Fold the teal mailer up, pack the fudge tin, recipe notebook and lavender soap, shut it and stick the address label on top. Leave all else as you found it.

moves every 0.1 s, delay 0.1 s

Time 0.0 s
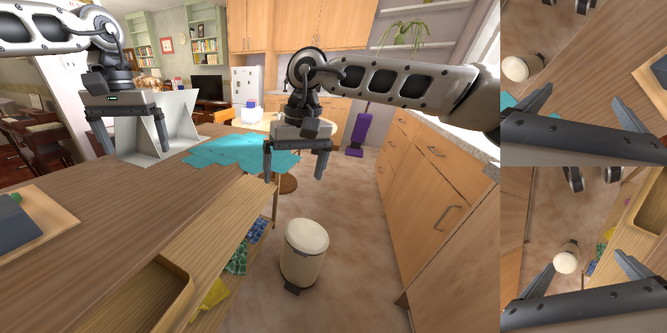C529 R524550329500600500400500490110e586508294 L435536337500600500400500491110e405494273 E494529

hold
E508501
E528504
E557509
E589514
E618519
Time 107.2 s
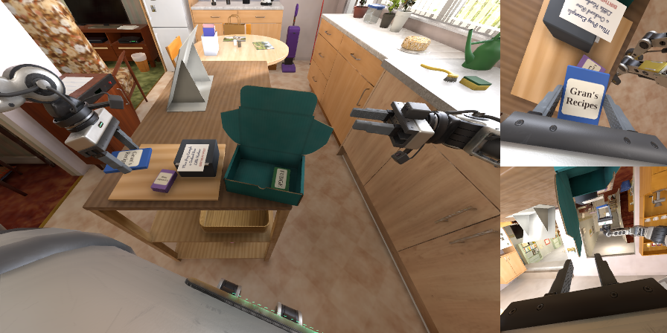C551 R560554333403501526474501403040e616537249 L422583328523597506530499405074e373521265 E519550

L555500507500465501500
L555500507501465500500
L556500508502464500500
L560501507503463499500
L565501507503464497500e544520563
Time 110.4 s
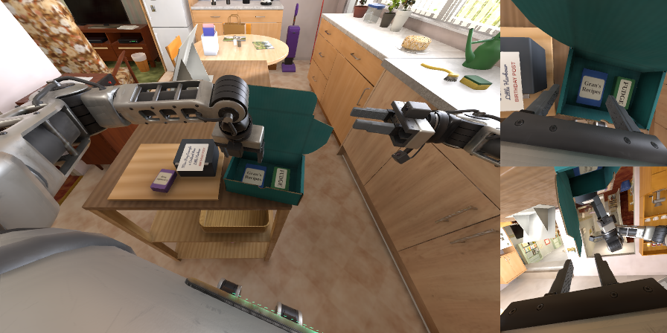C551 R560554333403501526474501403040e616536249 L487585332507596527597500476087e407537313 E519550

L429494499499499501500
L429496494500498501500
L430499490500497500500
L431503488500497500500
L437510489
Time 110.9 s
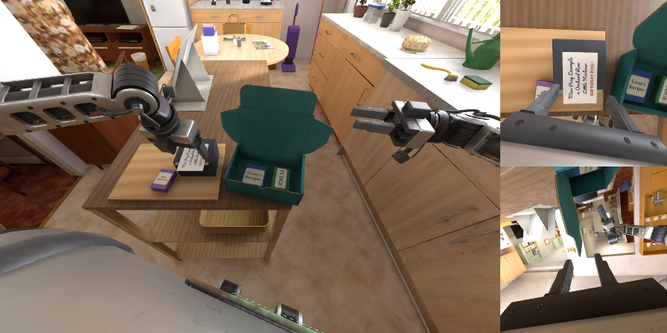C551 R560554333403501526474501403040e616536249 L449583330507596527598499479087e378526281 E519550

L452522491499499501500
L468526495
L485516498500499500500
L495505499
hold
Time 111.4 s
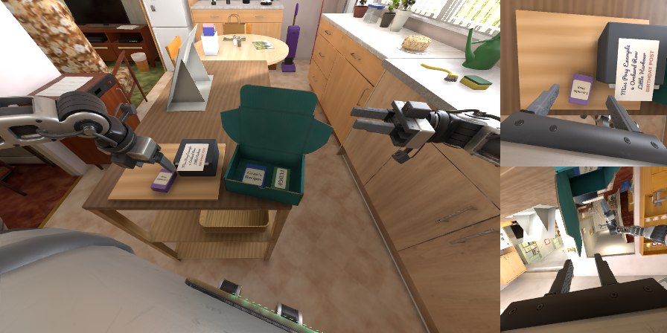C551 R560554333403501526474501403040e616536249 L431592327506596527598499480087e374520267 E519550

hold
L500515500500500501491
L500529501500499500500
L500533501500499500500
L499529500
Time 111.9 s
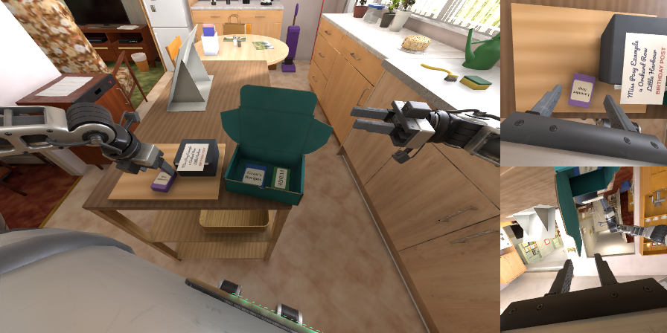C551 R560554333403501526474501403040e616536249 L430600327505596527598500481078e375522271 E519550

L500526499
L500522499
L500513500
hold
hold
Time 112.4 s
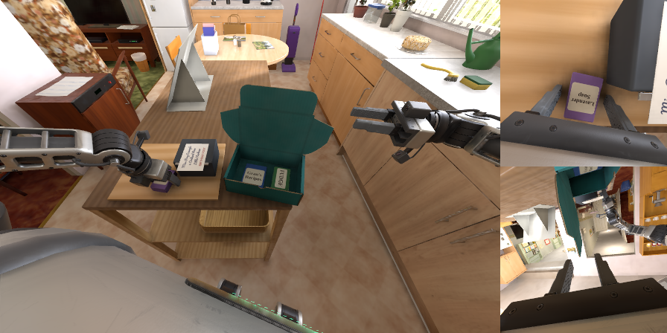C551 R560554333403501526474501403040e616536249 L430610327505596527598500481078e376524274 E519550

hold
L500501500500500500460
hold
L500500501
hold
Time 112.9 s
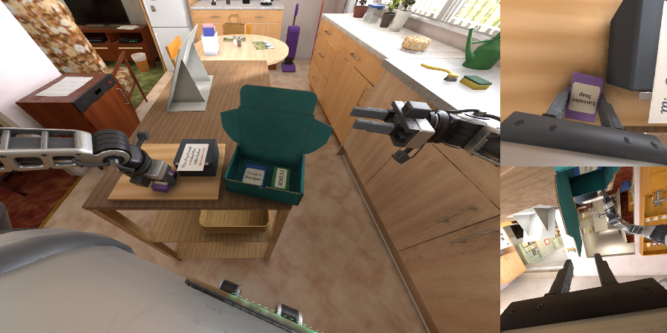C551 R560554333403501526474501403040e616536249 L430610327505596527598500481049e376524274 E519550

hold
hold
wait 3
L500476500
L501452500
L507443500
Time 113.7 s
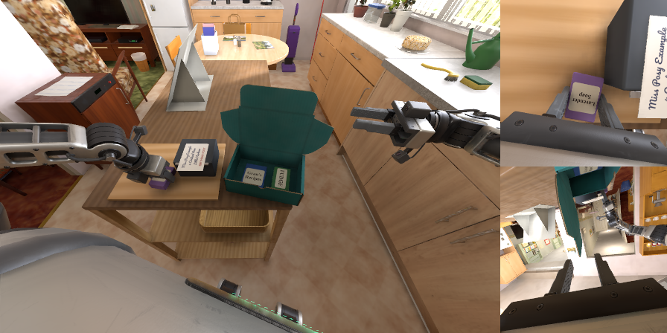C551 R560554333403501526474501403040e616536249 L430600327505596527598500481049e375521270 E519550

L516448502
L536462507499502500500
L556477510499503500500
L568490512500503500500e533528570
L570498511501502500500e543522569
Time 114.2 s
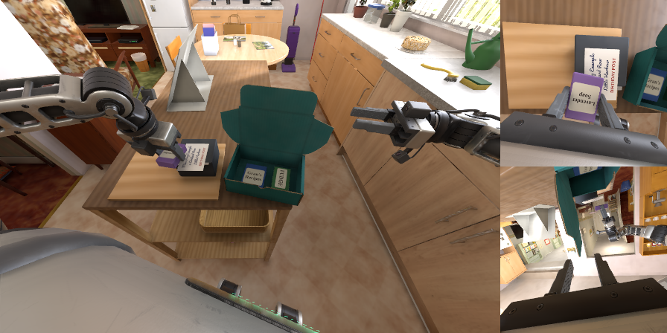C551 R560554333403501526474501403040e616536249 L453583331506596526598500478049e383530289 E519550

L569502508501502500500
L568504504
L567506500
L565508498
L558517498
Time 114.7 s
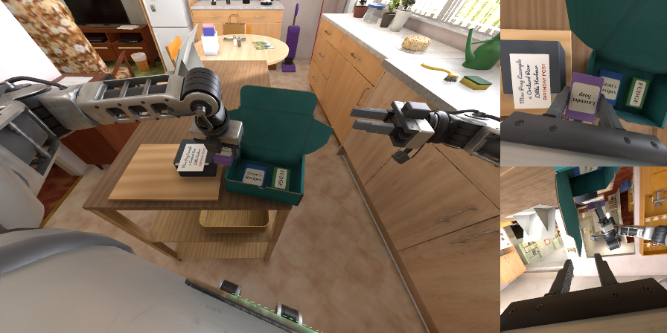C551 R560554333403501526474501403040e616536249 L489586332506596527597500476049e414540316 E519550

L547527498
L527538500
L510544501
L501539501
L499530501
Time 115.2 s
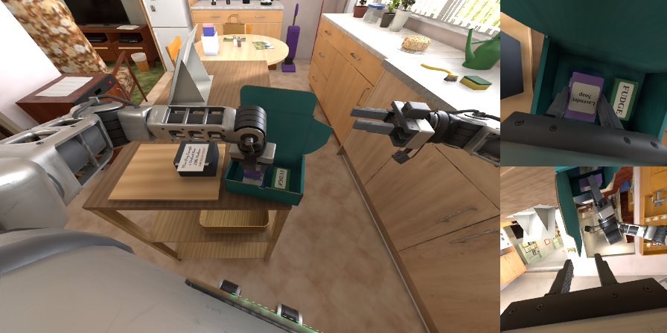C551 R560554333403501526474501403040e616536249 L503605332506596527597500476049e427550318 E519550

L499516500e498504498
L500505500e500499500
L500500500
hold
L499500500500500500513
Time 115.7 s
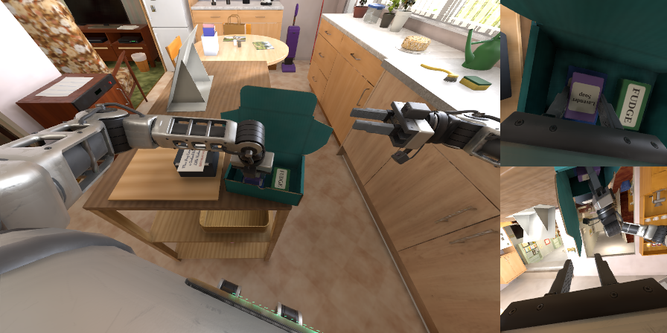C551 R560554333403501526474501403040e616537249 L503609332507596527597500476049e427551318 E519550

hold
hold
hold
R499500501 L500496498
R495499505499500500500 L498479490
R490497509 L495460481500501500500
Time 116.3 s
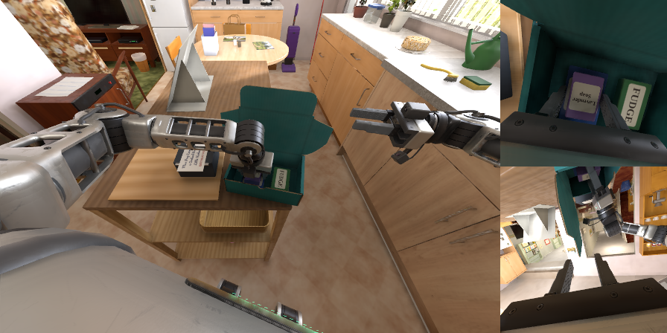C551 R559554333403501526474500403040e615537250 L502607331507596527597500476062e426550318 E519550

R487496510499499500500 L490450480499506499500
R487497510498499500500 L486451485498513497500
R487498510 L479462498496525494500
R486498509499500500500 L473473509495535492500
R488498508 L471479516498538489500
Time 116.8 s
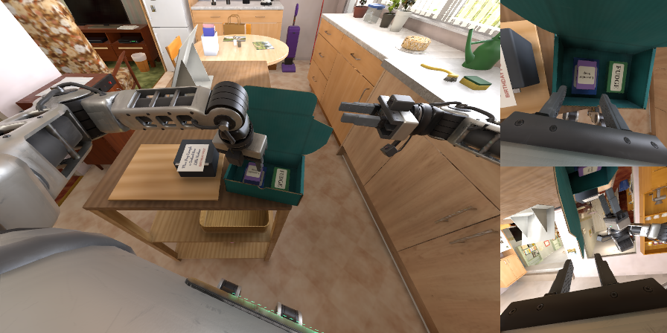C551 R552553339403502525475498403040e612536256 L494584326519596520587493451062e409539314 E519550

R490498505 L472481517501537487500
R492499503 L473482517504536486500
R491500503 L473481517505535485500
R491501503 L472481517507534484500
R492501502 L472481516510533482500
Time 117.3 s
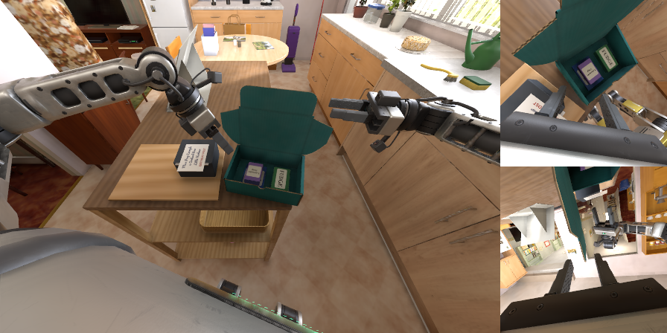C551 R547552341403502525475498403040e610537258 L479574335550587500533481408062e389534297 E519550

R492500502 L474482518512532481500
R491500502 L478483525513531480500
R490500503 L488490532511526483500
R490501503 L506502538507515490500e524512527
R491501502 L521511536
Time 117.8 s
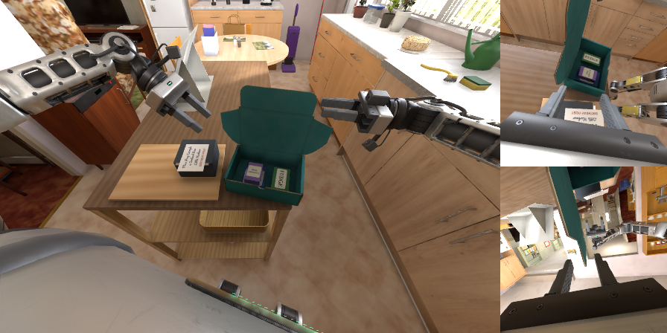C551 R542552343403502525475498403040e608537260 L469566349572568483478498402062e392536300 E519550

R491500502 L526517525501501500500
R490500502 L525520511
R490500502 L524521501
R493500501 L519516497
R497500501 L510509498
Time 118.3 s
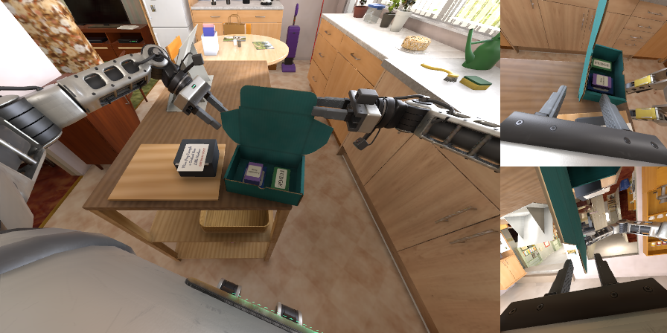C551 R537553344403502525475498403040e607537261 L482575357572567482476500403062e401541308 E519550

hold
hold
hold
R500500500
R500500500500500500460 L500500500500500500460
L500500500500500500460
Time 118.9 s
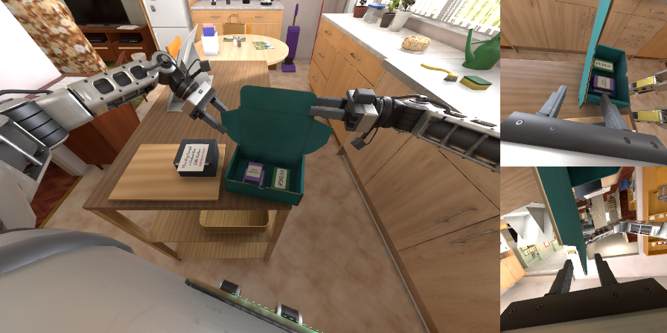C551 R536553344403502525475498403033e607537262 L483577357572567482476500403052e402542308 E519550

L500500500500500500460
L500500500500500500478
hold
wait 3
R500499500501500500500
R499500496516500497500
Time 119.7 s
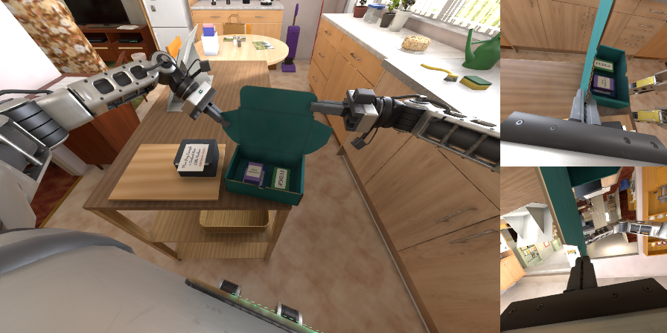C551 R536553344403502525475498403002e607537262 L483577357572567482476500403002e402542308 E519550

R498502491533501492500
R497504489542501490500e507511489
R497506490544500490500
R497508491545500490500
R497510491545500490500
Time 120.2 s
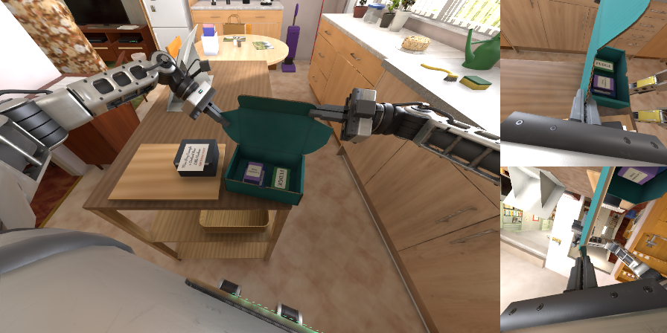C551 R535554339404501527481567428002e609544256 L483576357572567483476501403002e401542308 E519550

R498512493544499490500
R498513494544499489500
R498514496544500489500 L500500500
R499514498544500490500
R500515501544499490500
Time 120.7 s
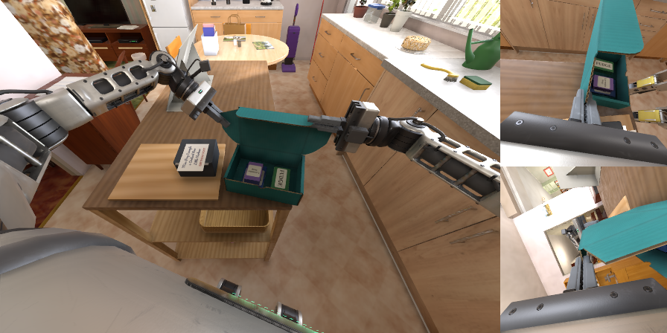C551 R535560336404498526499600501002e608554253 L483576357572567483476501403002e401542308 E519550

R500515502543500489500e491514502
R500514503539500490500
R500512504535500491500
R500511505533500492500
R500510505528500493500
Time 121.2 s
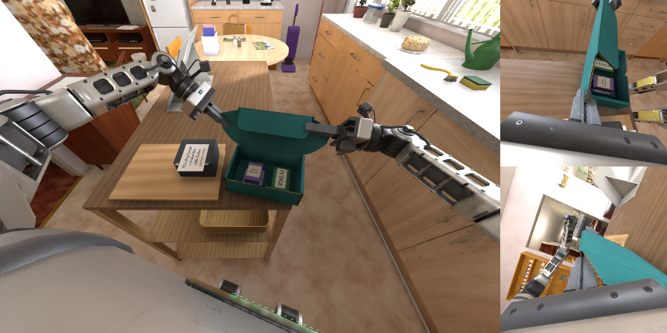C551 R535565338403498525515573567002e603561254 L483577357572567483476501403002e401542308 E519550

R500505501503500499500
R498498496474500506500
R498494494458500509500
R498492495455500510500
R499491496455499511500
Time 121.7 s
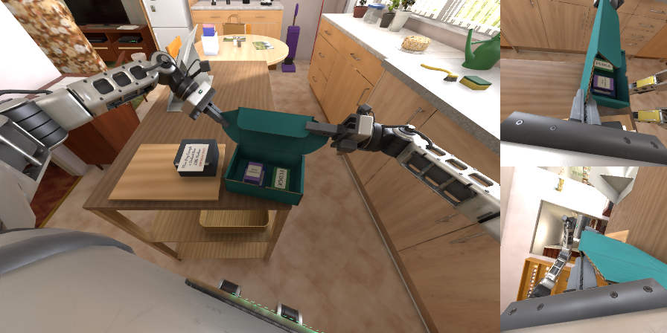C551 R535563337403499526508594534002e606558253 L483577357572567483476500403002e401542308 E519550

R499491497456499511500e509482501
R499494498471499507500
R499499499488499503500
hold
hold
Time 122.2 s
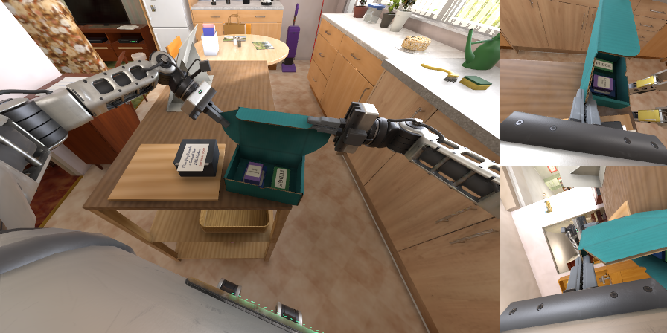C551 R535559336404499526497600493002e608553253 L483577357572567483476500403002e401542308 E519550

R521500495499499501533
R542499492500499500500
R553495498505500495500
R540492505512498490500
R524497506522496482500
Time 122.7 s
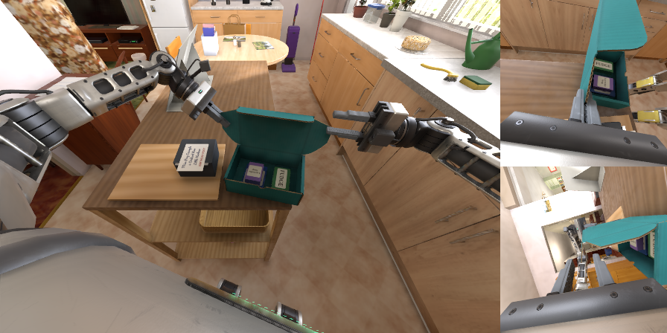C551 R552558335403504526505600502035e612549250 L483577357572567482476500403002e401542308 E519550

R511505504530494476500
R506508502533492474500
R506508502533490474500
R506508502533487474500
R506509502532484474500e499485507
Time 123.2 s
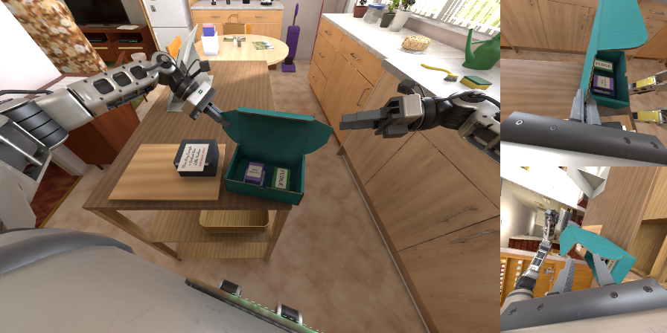C551 R557561337409536521541569559035e612543253 L483577357572567482476500403002e401542308 E519550

R506509502531481475500
R506509502529479475500
R505510503528478476500
R502512503525477478500
R492516503516484485500
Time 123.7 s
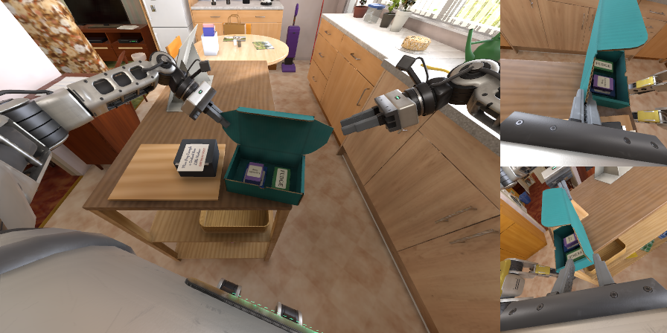C551 R560567338425565516527508596035e610537258 L483577357572567482476500403002e401542308 E519550

R483519505507493493500
R478522505
R479520505
R487512502
R496504501
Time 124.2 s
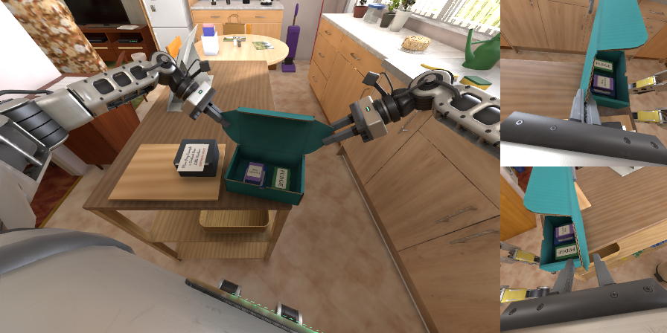C551 R550576340428568515521501598035e606540262 L483577357572567482476500403002e401542308 E519550

hold
R500500500
R500500500500500500465
hold
hold
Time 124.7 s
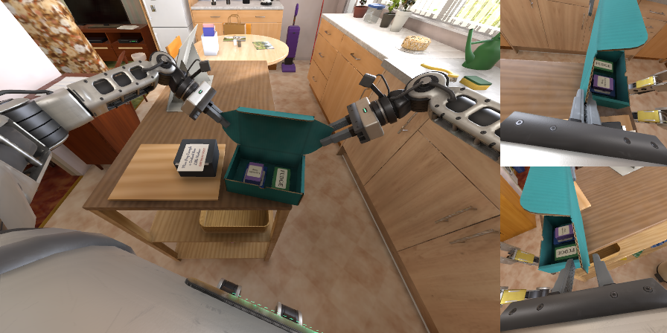C551 R550577341428568515521501598003e606540262 L483577357572567482476500403002e401542308 E519550

hold
hold
R500499499
R500499499500502500500 L500500500500498500500
R498500497500514500500 L500500497500486501500
R497500493500527499500 L500500493500473501500
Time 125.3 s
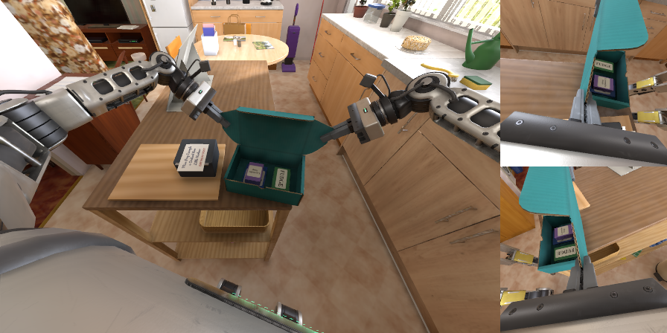C551 R550576340430568522530501595002e608540259 L483577357573567488485500401002e399541305 E519550

R495500490500532499500 L500500489500468501500
R495501491499531500500 L501500490500469501500
R494501493499529500500e511481487 L502501492500471501500
R494501494498527500500e505486495 L503501492499473500500
R494501495498526500500e500499500 L504501492499474500500
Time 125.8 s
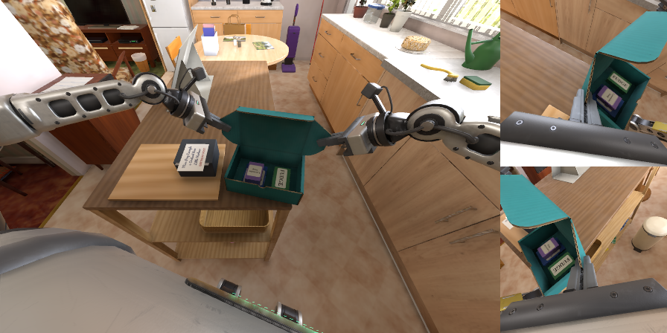C551 R547576336453568556576500565002e617534248 L484576352568567530540501408002e387535294 E519550

R493501496498526500500e496506506 L505501493499474501500
R492501497499527500500e491509513 L506501494499474501500
R491502498499529500500e485512521 L507502494499472500500
R490501499499532500500e478515529 L508502495499469500500
R490501501499534501500e470513536 L509501496499467500500
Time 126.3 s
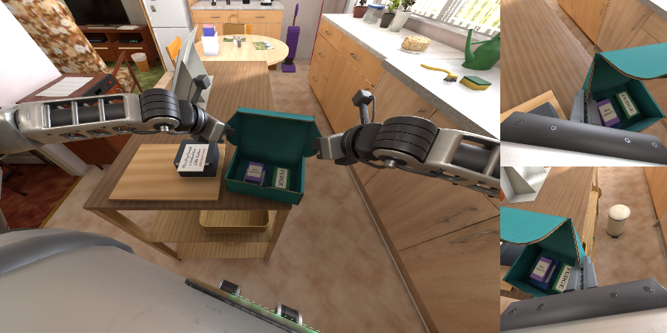C551 R543576334488568572599500516002e611540256 L487576348543567561581500441002e392540300 E519550

R490501502499534501500 L510501497499466500500
R490501503499534500500 L511501498499466500500
R491501504499534500500e454500537 L511501499499467500500e561520530
R494501503500524500500e467492526 L508501499500477500500e543507520
R498501501500510500500 L503501500500490500500e518499509
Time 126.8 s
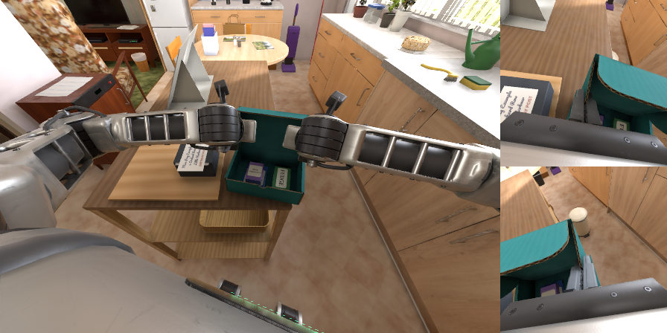C551 R538576335529568567591500460002e590541275 L492576346504567574600500495002e419551315 E519550

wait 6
L499501501
hold
hold
R494489486499501500540e498481505 L499489485499499500540e503487506
R491477474499501500540e499462507 L496477473499499500540e504472511
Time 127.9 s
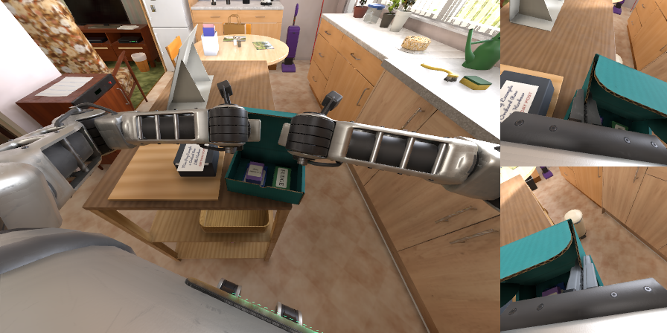C551 R537576334530568567591500458006e589538276 L491576346502567574600500497002e420549316 E519550

R507471477500500500538e512455497 L483471482500500500540e487461505
R530474487500500501500e529465484 L468475502500500500518e464457492
R548480503497502504500 L459481524496498498500e448467477
R553486516494504508500 L459486537490496496500e453480472
R537492523486509518500 L475492536479492490500e476488484
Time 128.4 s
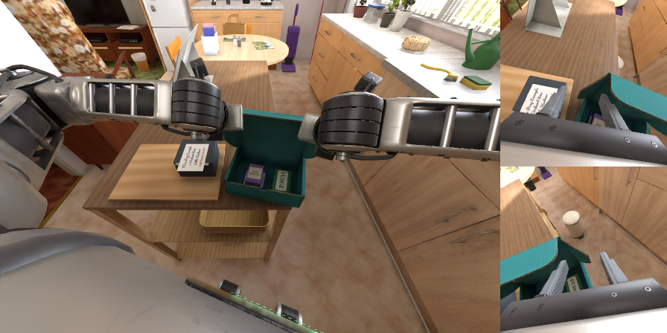C551 R550564328529571564590503456060e604523266 L477564346502570571600498499060e402532310 E519550

R515496524478514528500 L496497528469487485500e503492503
R503497523474516531500 L508498522464483484500
R499498521473517529500 L511498518463482485500
R493502519474517525500 L515501513465483489500
R486507517476516520500 L519506509469485492500
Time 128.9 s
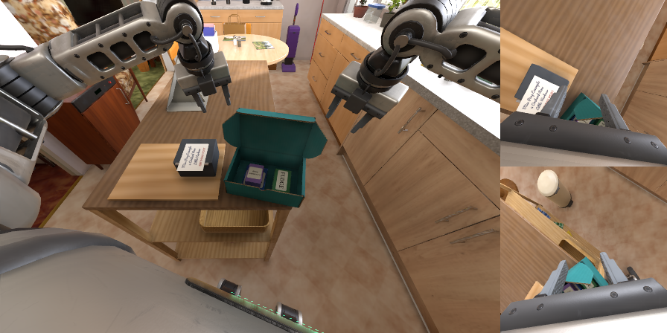C551 R557561340498597523568518429060e597524272 L477562360511597521593483533060e412529317 E519550

R480515512484510512500 L523515502480490495500
R475521505494504505500 L525522493
R481517500 L518517492499499500500
R492507500 L507507496
L501502500
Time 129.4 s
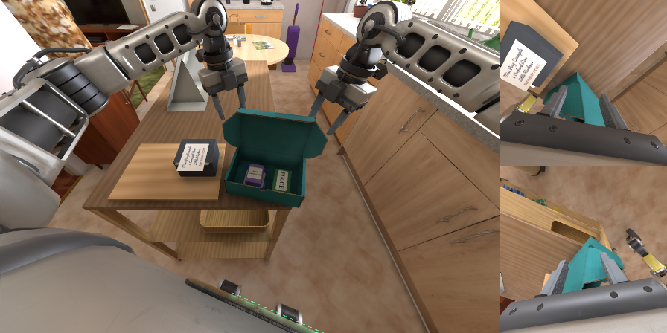C551 R547569344484599505556514418060e588528278 L488569359515599498587488547060e421532321 E519550

hold
L500500500
hold
R500500500
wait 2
L500499500
hold
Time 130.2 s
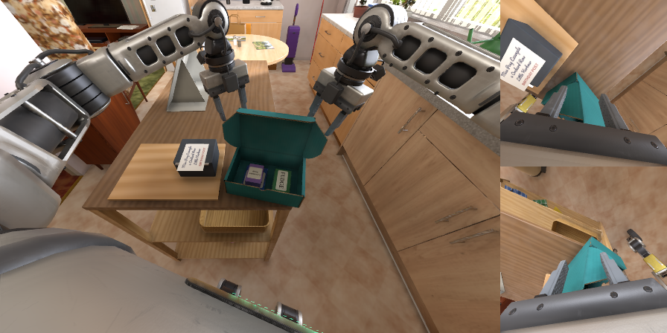C551 R547569344484599506556514418060e588528278 L488569359515599498587488547060e421532321 E519550

hold
hold
R494501491 L504500490501500500500
R487501483501500500500 L508501479
R483501481503500499500 L509502475502500500500
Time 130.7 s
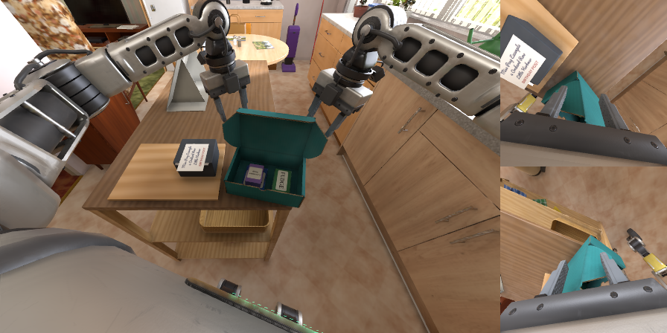C551 R545569342484599506556514418060e589528277 L489569356515599499587487547060e421532320 E519550

R482503484504500499500 L510503477504500499500
R480505487506500499500 L511504479506500498500
R482507487508500498500 L512506480508500498500
R486509485511500498500 L507509481510500498500
R492511483512500497500 L500512481512500497500
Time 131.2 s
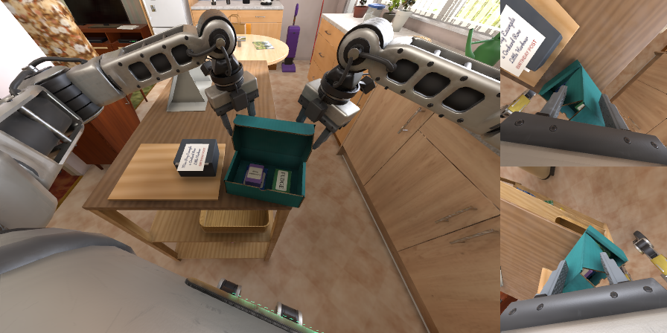C551 R535572333488597520557523421061e594531274 L494572343517598513587479545061e416535318 E519550

R494513482512500497500 L497513482513500496500
R495516482513500497500 L496515483513500496500
R496518484513500498500 L497516485513500497500
R497519486512500497500 L497517486513500497500
R497520487512500497500 L498518487513500497500
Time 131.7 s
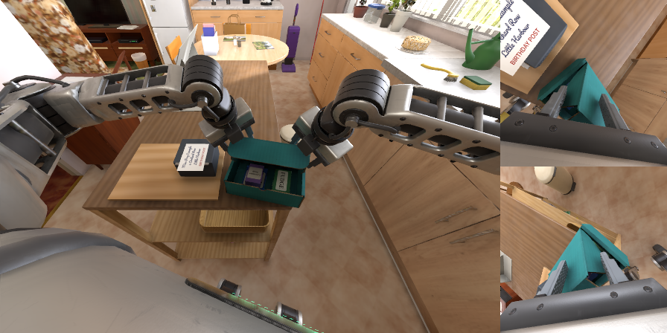C551 R533580324494590544558539429061e601536268 L492580334523590537585463537061e407539313 E519550

R497520489512500497500 L498518489512500497500
R498513493507499498500 L499511493508500498500
R499506498502499499500 L500504498503500499497
hold
hold
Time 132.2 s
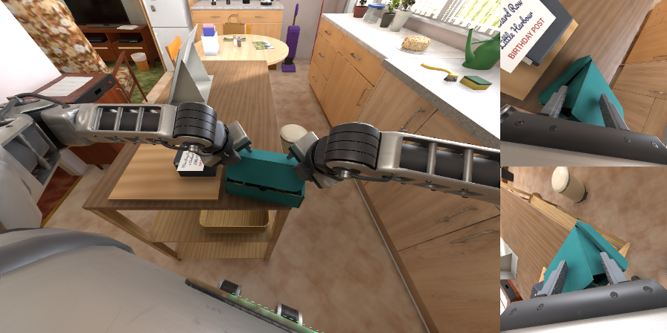C551 R532585321495584554560546434061e602540266 L492585331526584547584456532059e405543310 E519550

hold
hold
hold
R504479490
R507459480499502501500
R502459481494508508500e507480497
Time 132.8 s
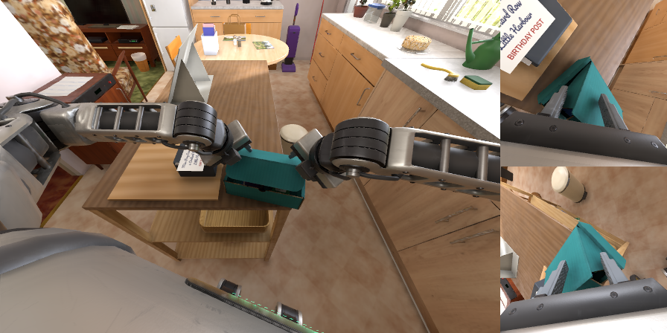C551 R533576316495584554559546434060e604536265 L492585331526584547584456532059e405543310 E519550

R494473487488516516500e501489501
R489487495484522522500
R486497498481525524500
R485501500478526524500
R484502500477526522500
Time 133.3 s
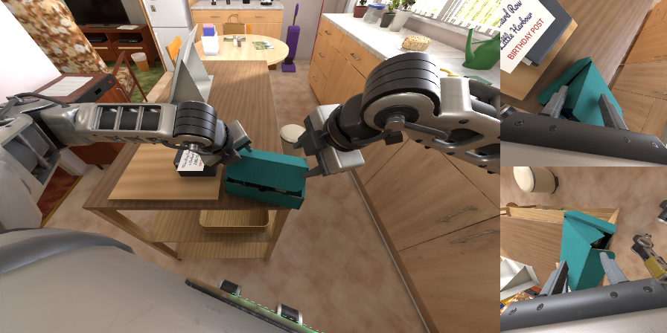C551 R527569313478592532510535407060e603537266 L492585331526584547584456532059e405543310 E519550

R484507500479524519500
R484513501482520515500
R487521503489512508500
R490525503 L498499502
R495517502 L492487516
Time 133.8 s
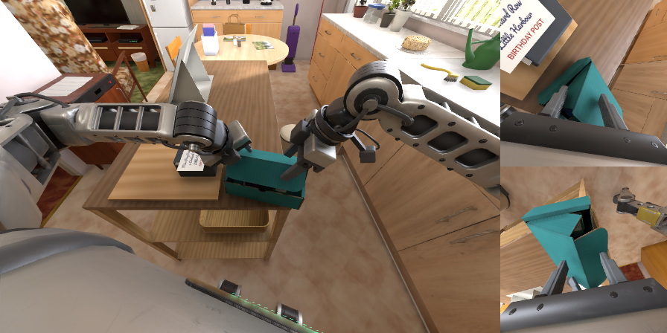C551 R519578314464592516476508403060e598546268 L491585331526584547584456532058e405542310 E519550

R499506501 L490476531499502500500
R500502500500500500500 L502487538493513501503e499485502
L518508538487524503500e515493512
L529524532483531503500e530504519
L533531524482533503500
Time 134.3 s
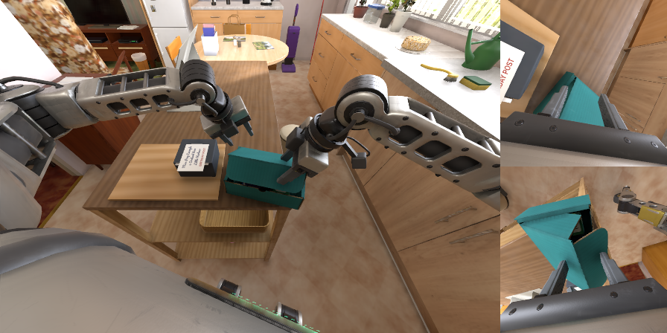C551 R519579314464592516476508403060e598547268 L496584349534591523592463512058e409539314 E519550

L532532518484531503503
L529530514486528503500
L529529507488523502500
L534530497493514501500
L535529488498506501500
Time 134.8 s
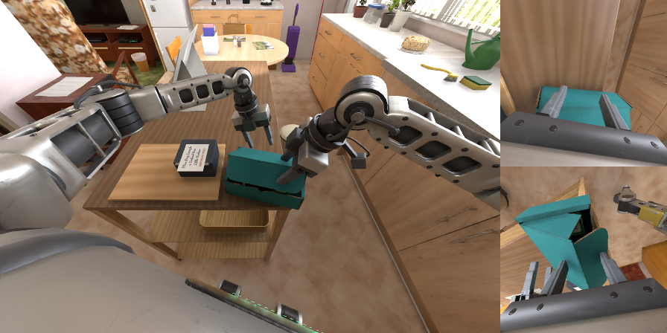C551 R519579314464592516476508403061e598547267 L513600355532594484591465479061e437545322 E519550

L529523482
L519514484500500500500
L509507490
hold
hold
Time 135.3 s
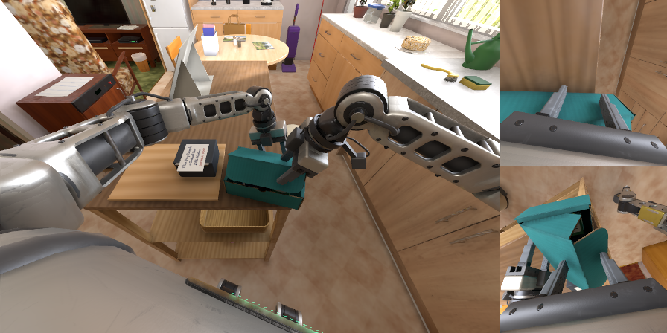C551 R519579314464592516476508403060e598547267 L522607348531594484591466477061e443549321 E519550

hold
R501507503506501499500 L501500498500501500500
R501513507511503497500 L501500497500503500500
R502515509508502498500 L501500497
R502513510
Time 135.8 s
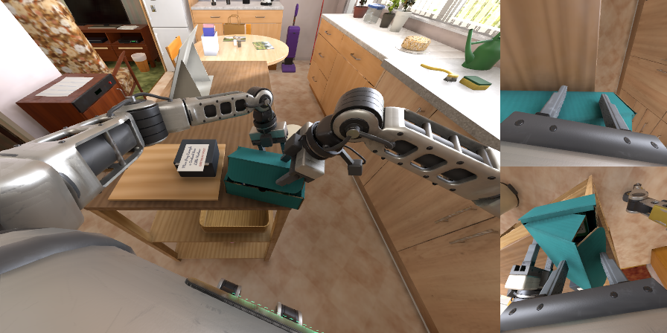C551 R519583316467590527474518405061e599549266 L522607347531594483591466475061e443549322 E519550

R502513508
R501514504501500499500
R500515499
R499515494499500500500
R498514490494500502500
